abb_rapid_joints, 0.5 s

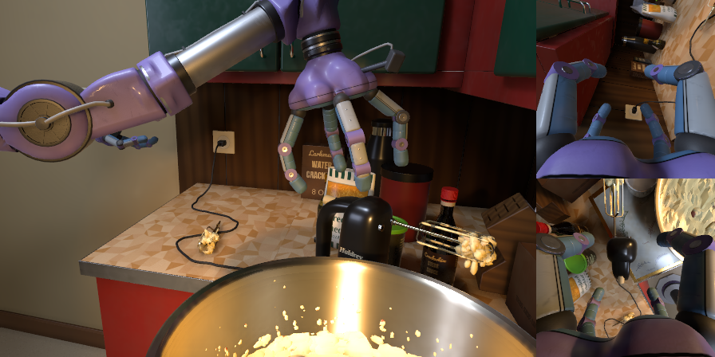R joints 77 13 43 44 -136 -117, 805 -466 280, 18 -22 -96, -87 43 -26, 144, tips 0 -82 178, 81 0 179, 0 82 179, -81 0 179. L joints -9 60 123 92 -11 30, 630 275 262, 84 -54 -1, -45 -70 -55, 96, tips 0 58 179, 58 0 179, 0 -58 179, -58 0 179. Camera 417 -916 433, 45 85 -28, 88 -47 1
T_ROB_R: MoveAbsJ [76.7,12.6,43.1,43.6,-135.9,-116.8], vmax, fine, tool0;
T_ROB_R: g_MoveTo 143.7;
T_ROB_R: Set_thumb [0.0,-81.7,178.3];
T_ROB_R: Set_index [81.3,0.0,179.2];
T_ROB_R: Set_middle [0.0,81.6,179.1];
T_ROB_R: Set_ring [-81.4,0.0,179.2];
T_ROB_L: MoveAbsJ [-9.2,59.9,122.7,91.6,-10.6,30.2], vmax, fine, tool0;
T_ROB_L: g_MoveTo 95.7;
T_ROB_L: Set_thumb [0.0,57.6,178.9];
T_ROB_L: Set_index [57.9,0.0,178.6];
T_ROB_L: Set_middle [0.0,-57.7,178.6];
T_ROB_L: Set_ring [-57.9,0.0,178.5];

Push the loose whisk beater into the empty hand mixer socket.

T_ROB_R: MoveAbsJ [76.7,12.7,43.1,43.6,-135.9,-116.9], vmax, fine, tool0;
T_ROB_R: g_MoveTo 144.1;
T_ROB_R: Set_thumb [0.0,-81.8,178.3];
T_ROB_R: Set_middle [0.0,81.3,179.1];
T_ROB_R: Set_ring [-81.3,0.0,179.1];
T_ROB_L: MoveAbsJ [8.0,52.9,116.0,100.6,-49.6,38.7], vmax, fine, tool0;
T_ROB_L: g_MoveTo 95.6;
T_ROB_L: Set_thumb [0.0,57.7,179.0];
T_ROB_L: Set_index [58.1,0.0,178.6];
T_ROB_L: Set_middle [0.0,-58.0,178.6];
T_ROB_L: Set_ring [-58.1,0.0,178.6];
